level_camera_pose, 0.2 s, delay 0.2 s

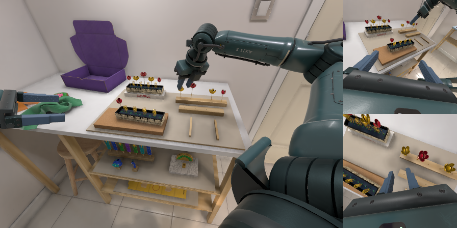R 52 247 527, -20 88 42, 90 0 44, 33. L -317 211 312, 71 38 59, 63 0 -77, 110. Base. Head -35 37. Camera 1183, 0 60 80, 100 0 0
R513562382480588542590500544033 L421553328571538559563500423110 B500500500 E500500

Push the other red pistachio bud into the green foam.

R542564389487589544595499530033
